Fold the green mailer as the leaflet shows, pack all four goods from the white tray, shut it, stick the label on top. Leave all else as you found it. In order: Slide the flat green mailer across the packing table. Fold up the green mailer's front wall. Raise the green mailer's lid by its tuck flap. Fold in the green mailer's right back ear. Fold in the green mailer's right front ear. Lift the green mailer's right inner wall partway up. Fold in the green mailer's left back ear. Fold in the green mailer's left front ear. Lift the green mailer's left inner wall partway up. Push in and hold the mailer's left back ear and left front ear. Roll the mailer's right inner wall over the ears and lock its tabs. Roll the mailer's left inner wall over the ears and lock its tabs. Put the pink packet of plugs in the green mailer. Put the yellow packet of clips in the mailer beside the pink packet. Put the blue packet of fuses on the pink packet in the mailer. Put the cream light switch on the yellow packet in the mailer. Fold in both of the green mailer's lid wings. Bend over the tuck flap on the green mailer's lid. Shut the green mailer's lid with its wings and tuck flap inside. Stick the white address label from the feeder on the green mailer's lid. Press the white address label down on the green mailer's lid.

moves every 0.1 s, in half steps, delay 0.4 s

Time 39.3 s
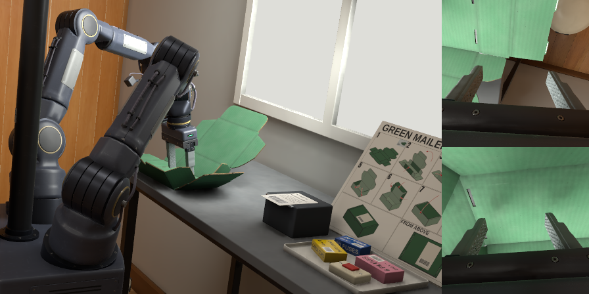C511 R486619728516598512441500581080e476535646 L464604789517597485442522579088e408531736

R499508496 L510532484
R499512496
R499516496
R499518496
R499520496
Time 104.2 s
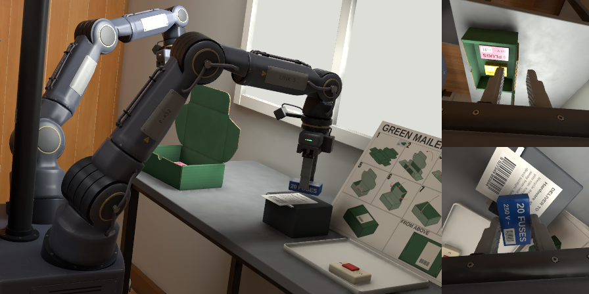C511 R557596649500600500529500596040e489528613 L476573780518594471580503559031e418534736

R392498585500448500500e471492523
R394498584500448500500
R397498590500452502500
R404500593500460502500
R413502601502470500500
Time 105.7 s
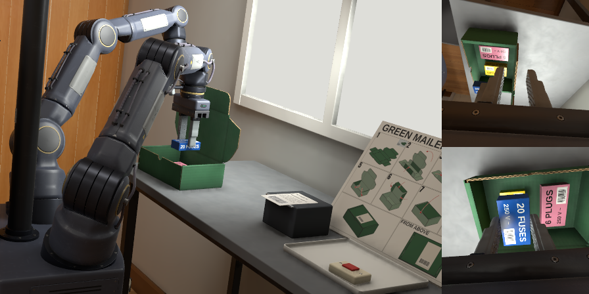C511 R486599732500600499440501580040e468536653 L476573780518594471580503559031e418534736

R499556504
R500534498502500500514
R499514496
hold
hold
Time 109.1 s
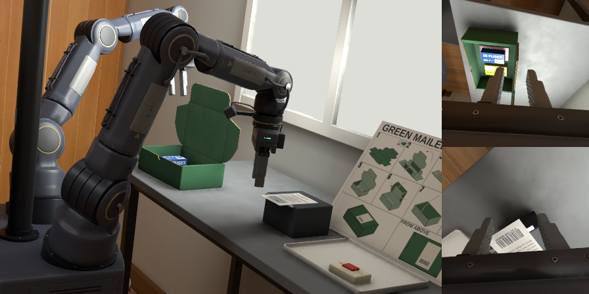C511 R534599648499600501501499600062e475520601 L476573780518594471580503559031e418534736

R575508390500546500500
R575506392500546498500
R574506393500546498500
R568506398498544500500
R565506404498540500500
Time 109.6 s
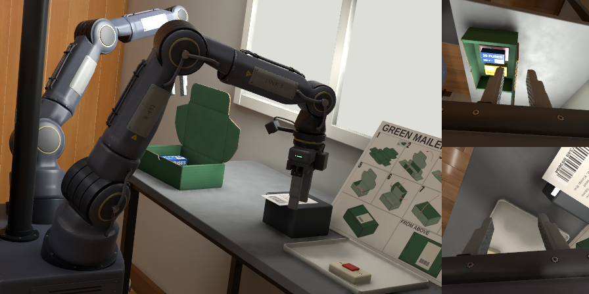C511 R555601619499600500544500590062e480523599 L476573780518594471580503559031e418534736

R552504424500532498500
R541502441500526498500
R521500466500514498500
hold
R498498500
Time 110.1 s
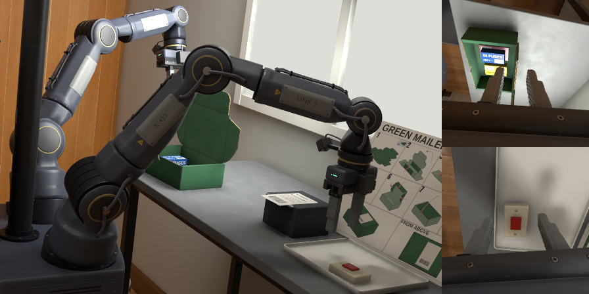C511 R574603592499600500576501565062e495531600 L476573780518594471580503559031e418534736

R498498500500500500500
hold
hold
hold
hold
R498498500
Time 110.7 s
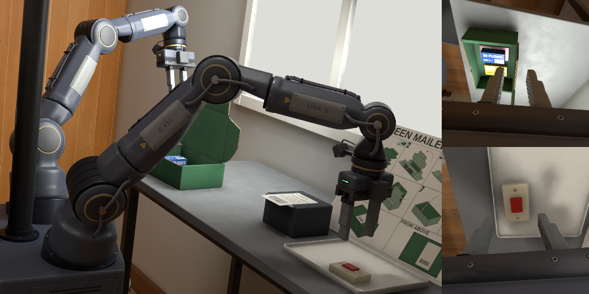C511 R578603585500600500581500558062e501536599 L476573780518594471580503559031e418534736

R496498503
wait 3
R500520498
R500544498
R500562500
R500568500
R498562498
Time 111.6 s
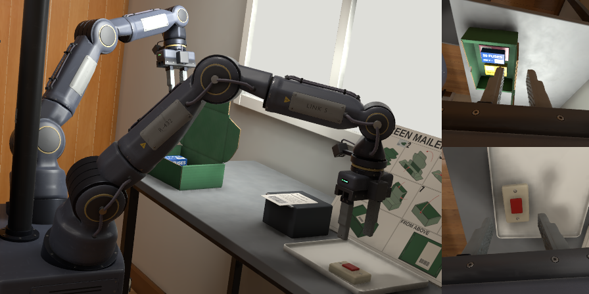C511 R578603586500600500581500558062e501535599 L476573780518594471580503559031e418534736

R498546498
R498524500
hold
hold
R500500500500500500497
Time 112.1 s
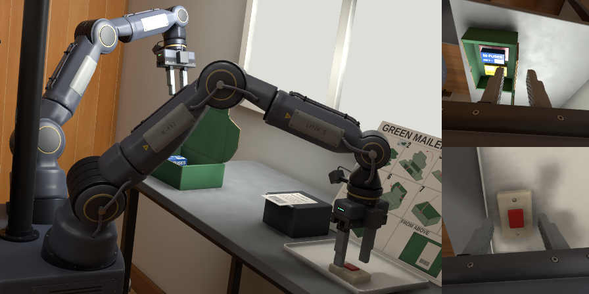C511 R578618586500600500581500558062e504538599 L476573780518594471580503559031e418534736

hold
hold
hold
R498500500502500498497
hold
R498500500500500500497
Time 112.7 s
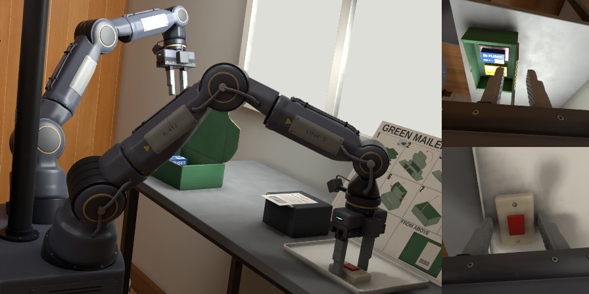C511 R578622586499600500581501558062e505539600 L476573780518594471580503559031e418534736

hold
R500500500500500500497
hold
R500500498502500498497
R498498498
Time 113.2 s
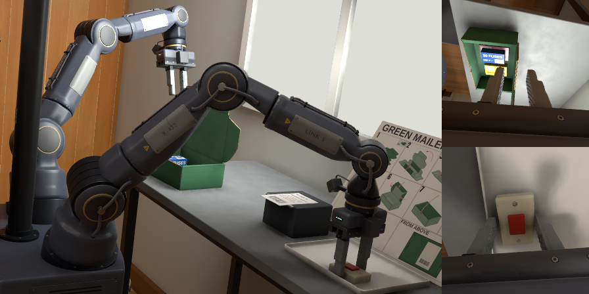C511 R578622586500600500581500558053e505539599 L476573779518594471580503559031e418534736

R498498498500500500497
hold
R498498498500500500497
R498498498500500500497
R498498500500500500497
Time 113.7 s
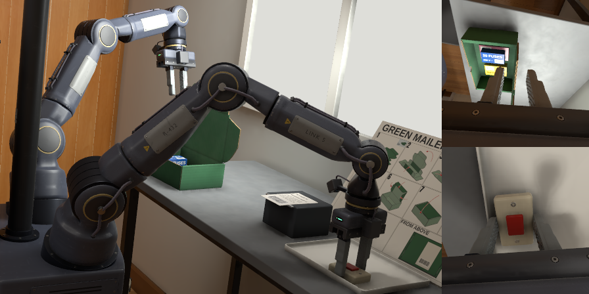C511 R578622586500600500581500558048e505539599 L476573780518594471580503559031e418534736

R498498500500500500497
R498498500500500500497
R500494498500500500497
R500470498500500500497
R498442500500500498497
R495412505500498498497
R488398514500494500497
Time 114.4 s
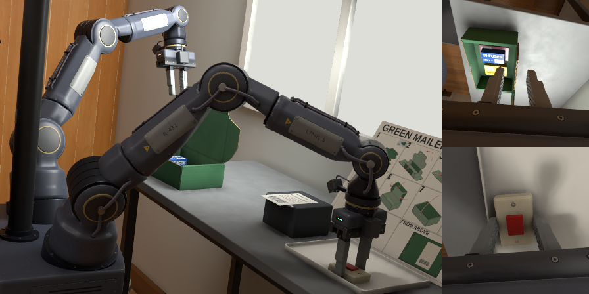C511 R578622586500600500581500558048e505539599 L476573780518594471580503559031e418534736

R467414544500482502497
R444438576500468500497
R431466597500458500497
R424486604500454500497
R424498604500454500497
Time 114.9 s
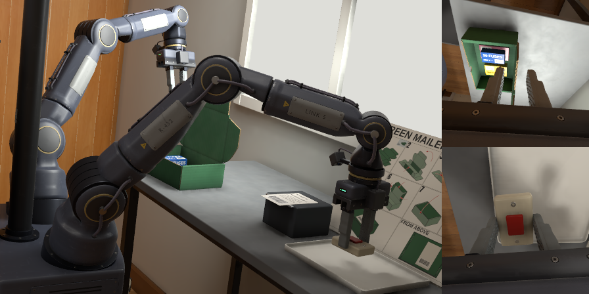C511 R577605587500600500580500560048e500535599 L476573779518594471580503559031e418534736

R424498606500454500497
R423498608500454502497
R422498604500456502500
R422498606502454502500
R424496604502454500500
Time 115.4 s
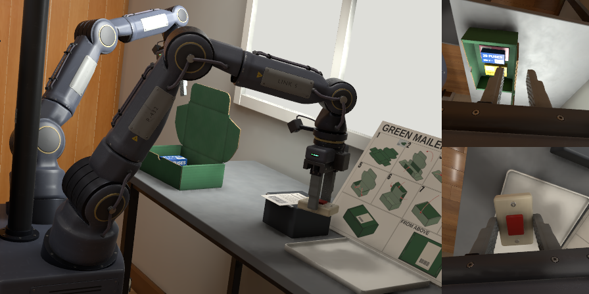C511 R560596612501600500553500585048e483524599 L476573780518594471580503559031e418534736

R423496608500454500500e484494525
R426498603500456500500e489496534
R422498606500454502500
R424498604500454502500
R422498606502454500500
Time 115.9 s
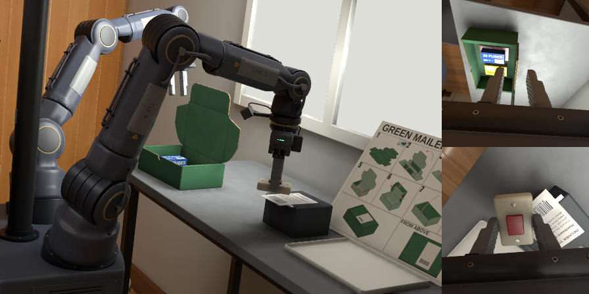C511 R539596642500600500511500599048e475521599 L476573780518594471580503559031e418534736

R425498608502456500500
R430498607502460500500
R433502608500464500500
R437504612500472500497
R442506617502480502497
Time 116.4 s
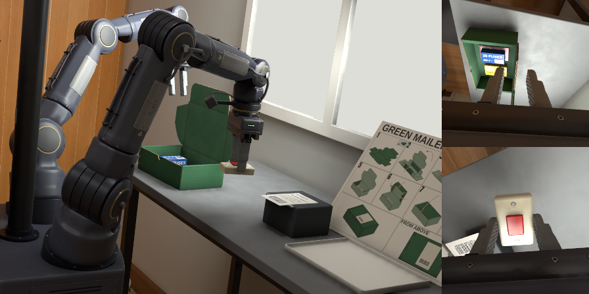C511 R518596671500600500469500595048e473520609 L476573780518594471580503559031e418534736

R453510619502488502497
R457514621502494500497
R462522614
R466534603
R480554564
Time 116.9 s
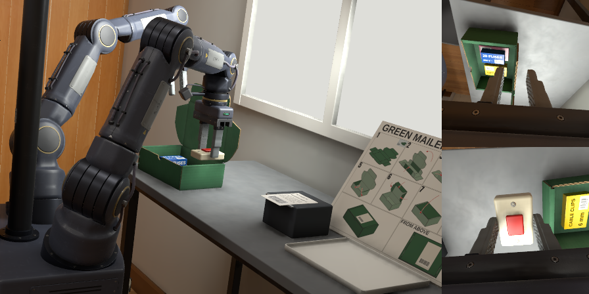C511 R501597701500600500442500582048e472525629 L476573780518594471580503559031e418534736

R494570523
R500564502500502500497
R502544498500500500514
R500522498
R499506496
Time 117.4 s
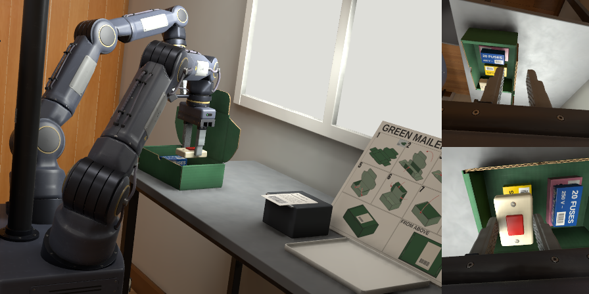C511 R492606730500600500440500580048e470538654 L476573780518594471580503559031e418534736

hold
hold
hold
hold
hold
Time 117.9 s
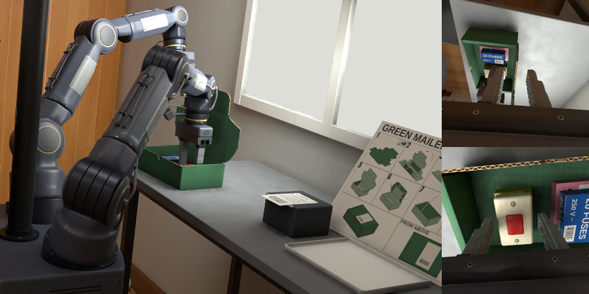C511 R492616730500600500440500580062e471541656 L476573780518594471580503559031e418534736

R501498496
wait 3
R499494496 L499494496e508496497
R499482496e496484503 L499480496e508484497
R500464498e496468503 L500464498e506470501
R498452498e498460502 L498452498e505462503
R500446498e500458500 L500446498e505460503
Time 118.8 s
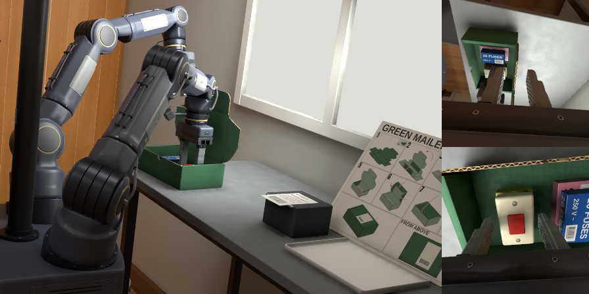C511 R492616730500600500440500580062e471540656 L476573780518594471580503559031e418534736

R500450498e500458500 L499448496e505460503
R500456498e502460502 L499456496e502460502
R500460498e502462502 L499460496e502462502
R500466498e500462502 L499466496e500460500
R499482496e501474504 L499482496e500470500
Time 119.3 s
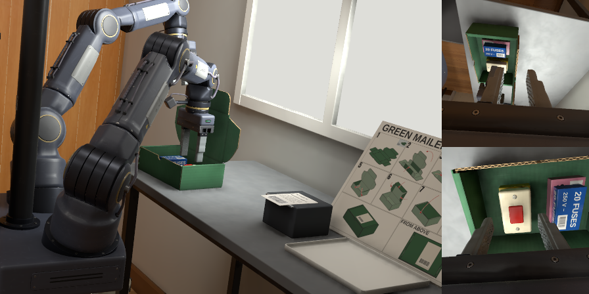C511 R492605730500600500440500580062e471529656 L476562780518594471580503559031e419524736

hold
hold
hold
R500496498
R499496496502500500469 L497498496
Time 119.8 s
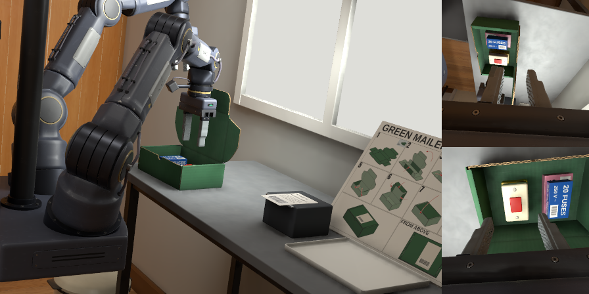C511 R492597730500600500440500580062e471521656 L476554780518594471580503559031e419515736

R508486485504488501500 L488512488501484506500
R517474469506474501500 L476532478502466512500
R527460453511460502500 L466546467505452515500
R529452444512450502500 L461554462505444517500
R533450440512446502500 L459558462503444518500
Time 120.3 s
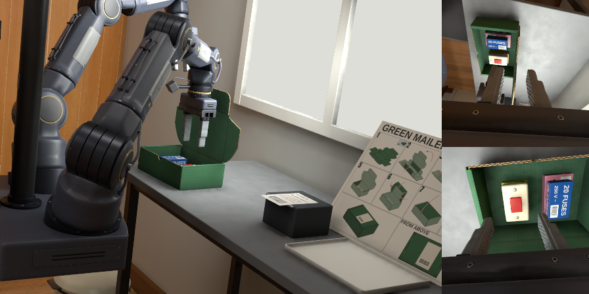C511 R492598730500600500440500580062e471521656 L476555780518594471580503559031e418515735

R531450442511446502500 L460562466503448518500
R534454448512446502500 L486548486501480508500
R536458458512444502500 L518526511499522494500
R537466476514446502500 L537508528497548484500
R537472492514446500500 L540494532497556482500
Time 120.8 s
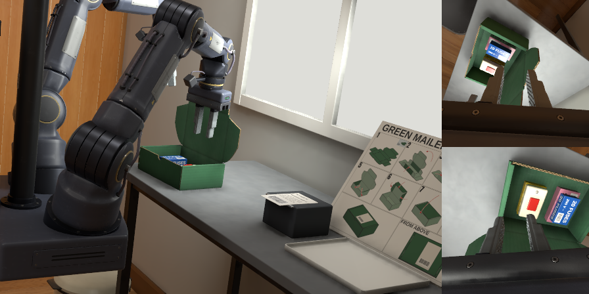C511 R499588718497600509415493551031e477512640 L467568772516597481547510588031e406506725

R539478504516446497500 L538488532497556482500
R541484516516446497500 L535488529497550482500
R542486521518446497500 L523492518498534488500
R540488524518446497500
R538488522518448497500 L499496496502502498500
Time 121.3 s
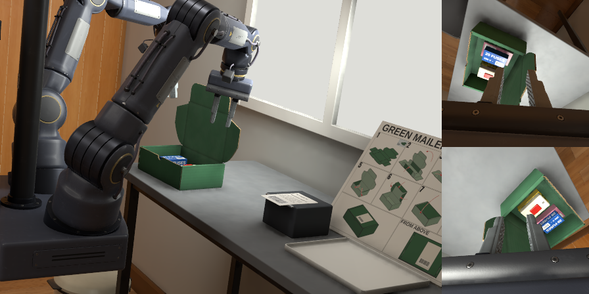C511 R510577710488598518401489496031e487512627 L472574776517596476566507575031e413511732

R534488521516454497500
R523492515512470498500
hold
R500498498500498500500
hold
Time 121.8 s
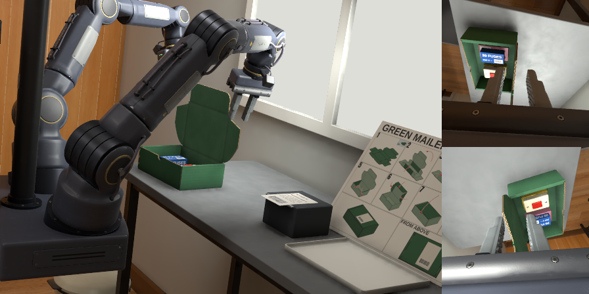C511 R520574715480595525412494452031e495519631 L477573780518594471580503560031e416514736

hold
hold
hold
L500498498
hold
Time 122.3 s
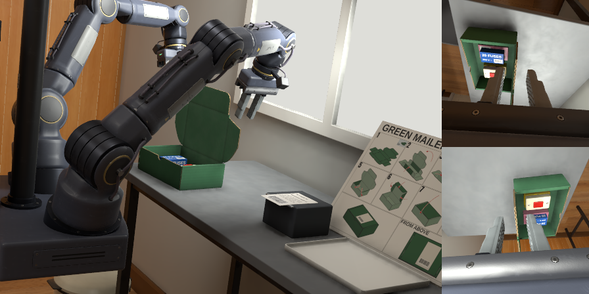C511 R523573717477594526420497440031e498523634 L477573780518594471580503560031e416514735

L499498496
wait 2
R494516503 L503514491
R489534508 L506534487
R486552510 L509550482
R486558512 L511556480
R486556512 L511556478
R487546510500500500470 L509546482500500500469
R493526505 L504524489
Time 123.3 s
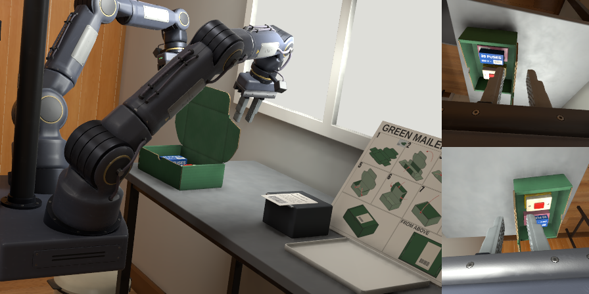C511 R522577719477594526420497440031e498523634 L477577778518594471580503560031e416514735

hold
hold
hold
hold
hold
